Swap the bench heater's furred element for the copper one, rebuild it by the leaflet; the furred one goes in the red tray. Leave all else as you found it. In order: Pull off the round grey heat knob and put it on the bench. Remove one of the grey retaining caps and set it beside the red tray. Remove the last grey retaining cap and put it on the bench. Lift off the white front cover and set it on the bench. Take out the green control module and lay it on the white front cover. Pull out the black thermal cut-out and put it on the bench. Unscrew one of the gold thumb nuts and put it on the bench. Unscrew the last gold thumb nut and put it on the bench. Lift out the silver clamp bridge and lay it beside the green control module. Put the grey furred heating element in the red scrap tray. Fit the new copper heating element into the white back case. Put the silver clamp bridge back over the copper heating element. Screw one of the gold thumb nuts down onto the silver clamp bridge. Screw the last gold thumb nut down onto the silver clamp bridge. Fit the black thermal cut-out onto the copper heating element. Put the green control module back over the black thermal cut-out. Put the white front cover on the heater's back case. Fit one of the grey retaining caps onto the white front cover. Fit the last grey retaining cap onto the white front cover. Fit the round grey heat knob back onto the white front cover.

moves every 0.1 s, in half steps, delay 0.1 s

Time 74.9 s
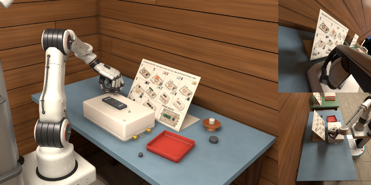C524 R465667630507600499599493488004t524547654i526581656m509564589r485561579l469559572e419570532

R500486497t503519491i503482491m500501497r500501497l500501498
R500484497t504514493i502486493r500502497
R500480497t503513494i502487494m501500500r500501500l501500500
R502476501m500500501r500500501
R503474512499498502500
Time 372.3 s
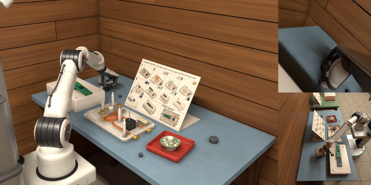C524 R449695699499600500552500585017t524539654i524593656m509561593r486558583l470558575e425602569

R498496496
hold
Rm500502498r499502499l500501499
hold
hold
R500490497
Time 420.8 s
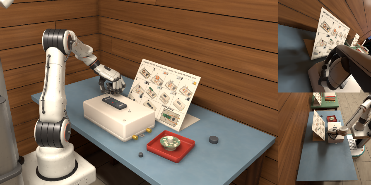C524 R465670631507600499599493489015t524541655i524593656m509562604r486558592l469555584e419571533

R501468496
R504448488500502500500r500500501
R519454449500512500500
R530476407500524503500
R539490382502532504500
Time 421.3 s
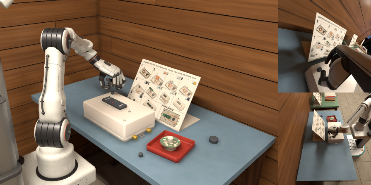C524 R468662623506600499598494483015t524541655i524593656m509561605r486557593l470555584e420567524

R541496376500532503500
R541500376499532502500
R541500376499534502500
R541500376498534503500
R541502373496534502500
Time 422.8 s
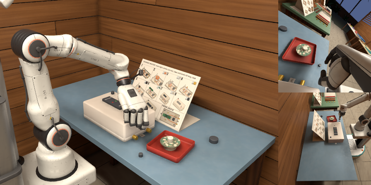C524 R501668526499600501548501412015t524541655i524593656m509561605r486557593l470555584e410563491

R511588456488512493500
R506578472492506494500
R502560484495504496500
R500542493
R500522497
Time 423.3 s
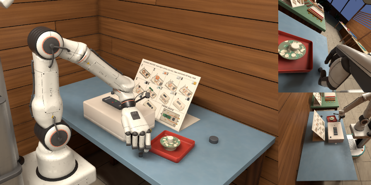C524 R504688516502600494540494409015t524541655i524593656m509561605r486557593l470555584e421563500

R498508499
hold
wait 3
R500500500
R500502500
hold
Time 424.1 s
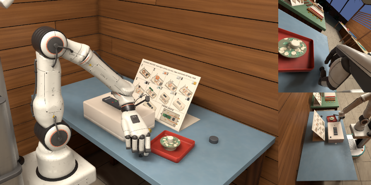C524 R504690516502600494540493409015t524541655i524593656m509561605r486557593l470555584e421563500

R500500500
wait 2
R500500500
R499504502
R499506502
R500508500
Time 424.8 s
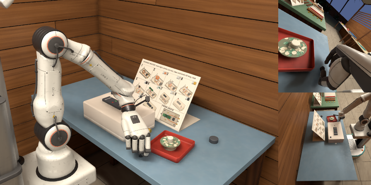C524 R504691517502600494540493409015t524541655i524593656m509561605r486557593l470555584e422563501

R498508499
R498510499
R500510500
R500508500
R500508500
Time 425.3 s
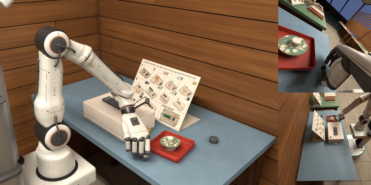C524 R504694517502600494540493409015t524541655i524593656m509561605r486557593l470555584e424563502

R500508500
R500508500
R500508497
R500500500
R498498499
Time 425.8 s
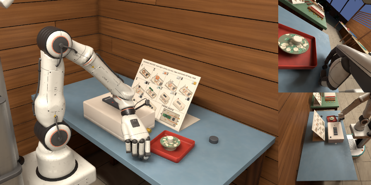C524 R504696517502600494540494409015t524541654i524593656m509561605r486557593l470555584e425563503

Rt500500501
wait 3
R500498497t500501500i500499500
Rt500505500i501495500
hold
Ri501495500
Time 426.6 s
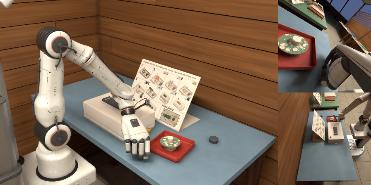C524 R504695517502600494540493409011t524543655i525590656m509561605r486557593l470555584e425563503

Rt500502500i500495500
Rt500502500i500495500
Rt500502500i500495500
Rt500500499i500499499
Rt500504497i501495497m500501497r500500497l500501498
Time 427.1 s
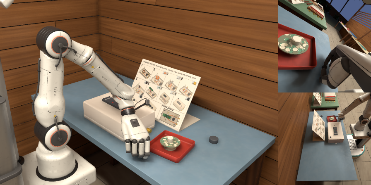C524 R504695517502600494540493409005t524547655i525585657m509561605r486557593l470555584e425563503

Rt501509495i502491495m500499495r500500496l501500496
R500498500t501511495i502490495m500500495r500500496l501501496
R500494500t501511496i502489495m500500495r500500496l501501496
R500486500m500500495r500500496l501501496
R499466502500498500500m500500496r500501496
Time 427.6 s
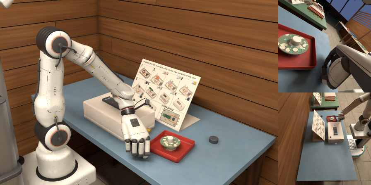C524 R504694517502600494540493409003t524548653i526583655m509562599r486557588l470557579e424563502

R497446508503496500500m500500496r500501496l500501497
R492422517508488503500t502511496m500500496r500501496l500501497
R485404526511480506500m500500496r499501496l500501497
R477396540506474505500i502490496m500501496r499501497l500501497
R472406554502468501500
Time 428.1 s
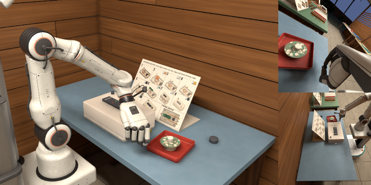C524 R501674522501600499550499414003t524548654i526583656m509562592r486558582l470558574e407563489

R463438572498456499500m500502498r500502498l500501498
R455466586497446498500
R455490586495442496500
R457498580497440498500
R463504565498452499500
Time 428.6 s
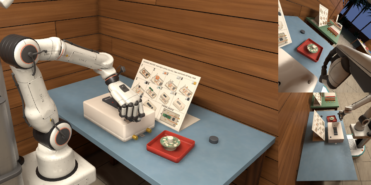C524 R490662542505600496583493445004t525548654i526583656m509564589r486560580l469559572e404566476

R473512549501466498500
R484522531502484501500
R491526518
R496520509
hold
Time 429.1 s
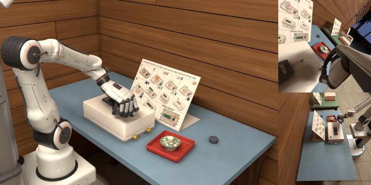C524 R485666553507600496593492464004t525548654i526583656m509564589r486560580l469559572e407565477

hold
hold
R501500498503500500500
R502504497
R502506497502498501500
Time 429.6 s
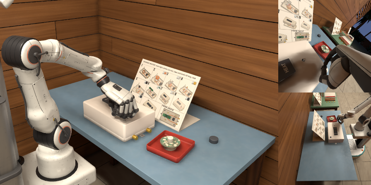C524 R485667553507600498593493464004t525548654i526583656m509564589r486560580l469559572e406565476

R501508498
R500508500
R500510500
R500508500
hold
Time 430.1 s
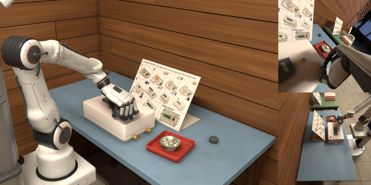C524 R485669553506600498593493464004t525548654i526583656m509564589r486560580l469559572e406565477

hold
hold
Rt503518492i502483490m500500501r499501501l500500501
Rt505527486i505474484
R501502498t505528485i506474483r500501500
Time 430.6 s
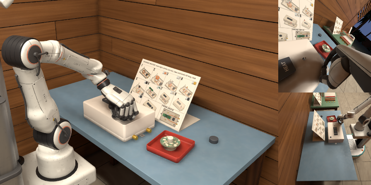C524 R485670553506600498593493464004t525548654i526582655m509564590r485561580l469559573e406565477

R501506498t505529485i506473484m500500499l501500500
R500510500
R500512500
hold
hold
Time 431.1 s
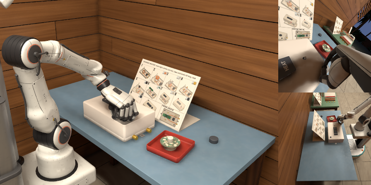C524 R485671553507600498593493464004t525548654i526582655m509564589r486561580l469560573e406565477

R503504500
R501500498t503523490i504479489
R500498500t501508497i501492497
Rt500499500i499500500
Ri499501499
R501500498t500498499i500501499
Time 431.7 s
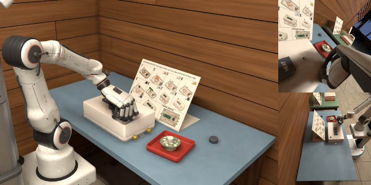C524 R485670553506600498593493464006t525547654i525584657m509564589r486561580l469559573e406565477

Rt500498499i500502499
Rt500494501i499506500m500499502r500499502l500499502
Rt500493501i499509500m500499508r500498506l500500504
Rt499496501i499506501m500499508r500499506l501497507
Rm500500509r500499506l500499504
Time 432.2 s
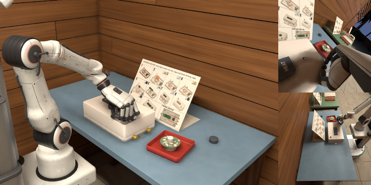C524 R485670553506600498593493464017t525540655i524593656m509562596r486559585l469558577e406565477

Rt500501500m500500508r499500505l501497505
Rt500501500m500499507r499500503l501498504
R500498500m500500503r500500503l501498504
Rm500500502r500499502l501500503
R500492500t500497500i500503500r500499502
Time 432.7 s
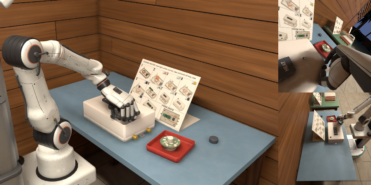C524 R485670553507600498593493464016t524541655i524593657m509562604r486559591l470555583e406565477

R501472498t499491500i499508500r500499502
R508452499t498489504i498510504
R542454497500496503500t498492505r500499501
R581466496502492507500r500499501
R609484492504490508500
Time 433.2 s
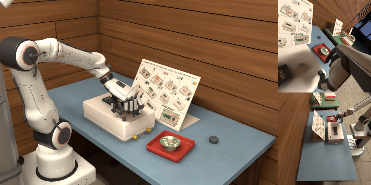C524 R494661552504600499594496467032t522529659i522603661m509562605r486557593l470556584e403565478

R617500491504488505500
R622514492502486501500
R622520492501486498500
R619526492502486497500
R617530491501488496500
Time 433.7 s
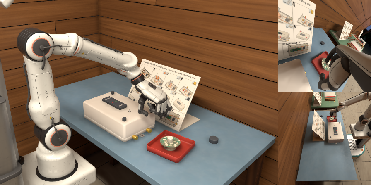C524 R526664551498600501598502480032t522530660i522603661m509562605r486557594l470556584e415562496

R619534492501488496500
R616534493502488494500
R617534491502488494500
R617534491502486494500
R614532491502488494500
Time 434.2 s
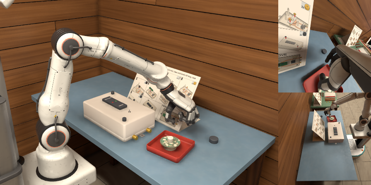C524 R558674549497600500600503493032t522530660i522603661m509562605r486557594l470556584e441567507

R614532491502488494500
R612532492501488496500
R603530493501488496500
R586528492502490494500
R568528494502492494500
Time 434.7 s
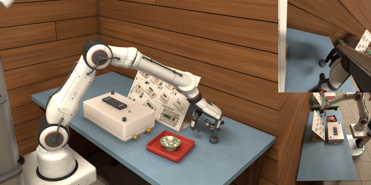C524 R587683547498600500600502505032t522530660i522603661m509562605r486557594l470556584e464578511

R545526497
R526524499
R510516500
hold
hold
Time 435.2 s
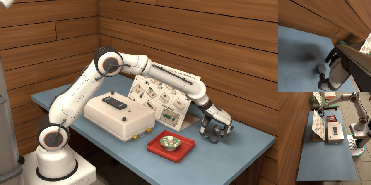C524 R594688547499600501600501507032t522530660i522603661m509562605r486557594l470556584e470583512

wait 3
R497498500
hold
R497496500
hold
hold
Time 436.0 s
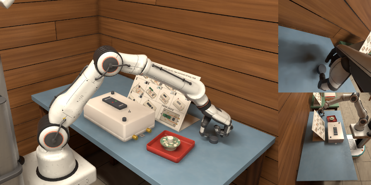C524 R594688547500600501600500506032t522530660i522603661m509562605r486557594l470556584e470583512

hold
R498500499
R497502500498500499500
R497506500
R497508500
R497510498
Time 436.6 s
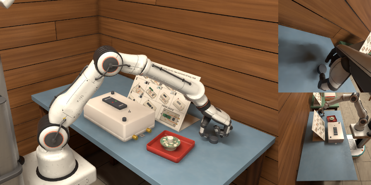C524 R594689547500600500600500506032t522530660i522603661m509562605r486557594l470556584e470583512

R498508499
R497508500
R497508500
R498508499
R498508499
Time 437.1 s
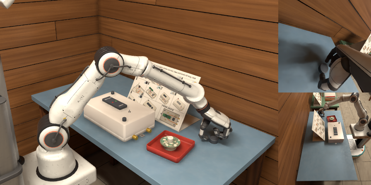C524 R594692547500600500600500506032t522530660i522603661m509562605r486557594l470556584e471584512

R498508499
R497508500
R498508499
R498508499
R498498499
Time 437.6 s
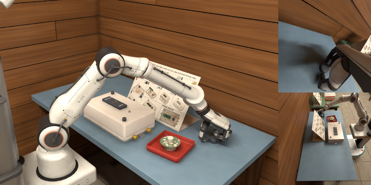C524 R594694547500600500600500506032t522529660i522603660m509562605r486557594l470556584e472584513

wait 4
Ri500501501
Rt501503495i501498496
R497502500t501505495i501496496
R497506500i501496496
Ri501496499
Ri501495500
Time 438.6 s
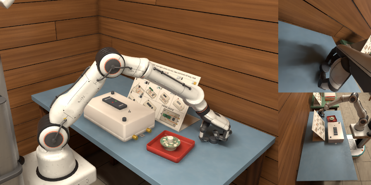C524 R594695547500600500600500506025t523534655i524599656m509562605r486557594l470556584e472585513

Rt501501500i501495500
Rt501502500i500499500
R498498499t501508498i500496498m500500499r500500498l500500499
Rt501513496i501491496m500499495r500500496l500500496
Rt501516495i502486494r500500496l501500496
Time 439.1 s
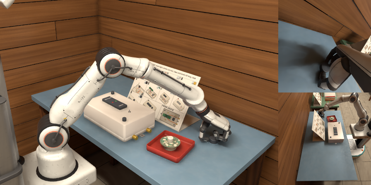C524 R594695547500600500600500506022t524536654i524596656m509562605r486557593l470556584e472585513

Rm500500495r500500496l501501496
R498496499t501514496i502486495m500500495r500500496l501501496
R498492499r500501496
R497484500m500500496r500501496l500501497
R485470504m500500496r500501496l500501497
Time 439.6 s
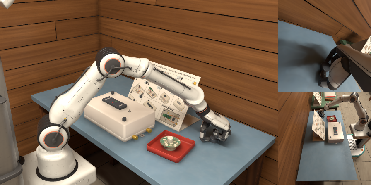C524 R594694547500600500600500506019t524538654i524595656m509561596r486557586l470557578e472584512

R466456509500498500500
R434448518500494500500m500500496r500501496l500501497
R405450526499492502500
R389452531499492502500m500501497r499502498l500501498
R380450532499492502500
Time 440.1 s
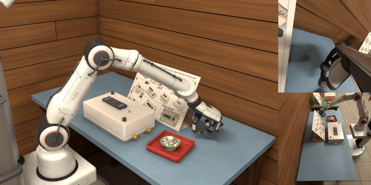C524 R578683552501600500599499511019t524539654i524595656m509562591r486558581l469558573e454572510

R383452529500492503500m500502498r499502499l500501499
R380452532499490504500
R383454532499490504500
R382452533499492504500
R381454531499492504500
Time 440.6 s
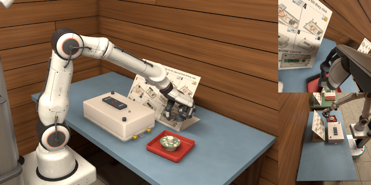C524 R546669560502600500598498518020t524539654i524595656m509564589r485560580l469560572e427563503

R380460532499490504500
R377472533500490507500
R375480533500492507500
R382490533499492504500
R385498533499490504500
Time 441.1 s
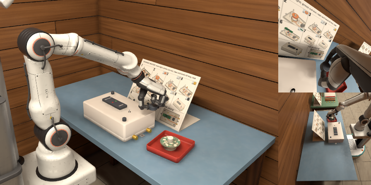C524 R513661569502600500597498526020t524539654i524595656m509564589r485560580l469560572e408563488

R402508526501490506500
R421514521501492506500
R448522513
R471526508
R488518503
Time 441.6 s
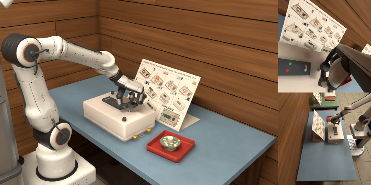C524 R491664575502600500595499531020t524539654i524595656m509564589r485560580l469560572e405565481

hold
hold
hold
R500500500
hold
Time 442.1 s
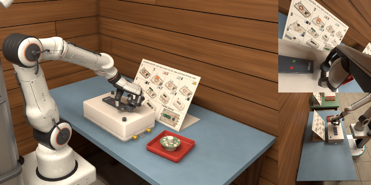C524 R490666575500600500595500532020t524539654i524595656m509564589r485560580l469560572e405564481

R499502502
R499506502
R499508502
R500510500
R501510498
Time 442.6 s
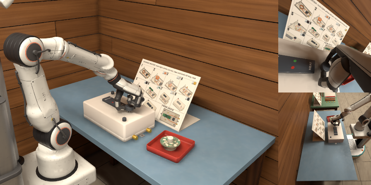C524 R490668576500600500595500532020t524539654i524595656m509564589r485560580l469560572e406564482

R501510498
R501510498
R498510499
R498510499
R501510498
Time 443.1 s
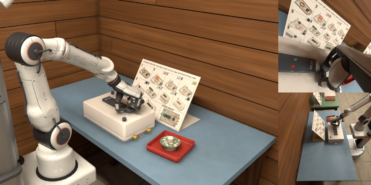C524 R490671576500600500595500532020t524539654i524595656m509564589r485560580l469560572e407564483

R500512497
R498514499
R498498499
hold
hold
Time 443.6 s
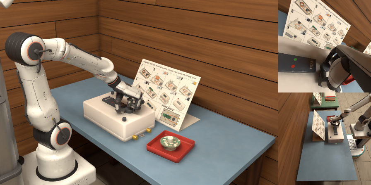C524 R490671576500600500595500532019t524539654i524595656m509564589r485560580l469560572e407564483

hold
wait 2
Rt500506498i501493497
R498496499t500499500i500499500
R500494500i500501500
R501494498t500499500i500501500
